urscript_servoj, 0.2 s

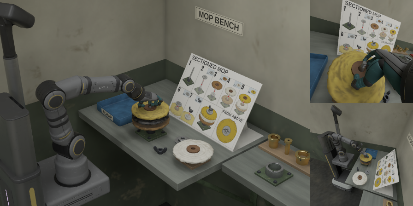R joints -19 -24 -25 127 -8 31 36, 439 -21 133, 21 38 -90, 87 -49 0, 28, tips 14 12 92, 13 69 92, 5 37 54. Torso joints 409. Base. Camera -678 -1549 1180, 53 70 -48, 79 -61 -2
servoj([-0.3317, -0.4130, -0.4286, 2.2088, -0.1345, 0.5473, 0.6196])
rq_move(167)
set_thumb([0.014, 0.012, 0.092])
set_index([0.013, 0.069, 0.092])
set_middle([0.005, 0.037, 0.054])
set_torso([0.409])
set_base([0.000, 0.000, 0.0000])

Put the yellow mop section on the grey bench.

servoj([-0.3299, -0.4177, -0.4229, 2.1936, -0.1355, 0.5669, 0.6221])
rq_move(214)
set_thumb([0.014, 0.029, 0.086])
set_index([0.016, 0.050, 0.085])
set_middle([0.005, 0.038, 0.053])
set_base([0.000, 0.000, 0.0001])
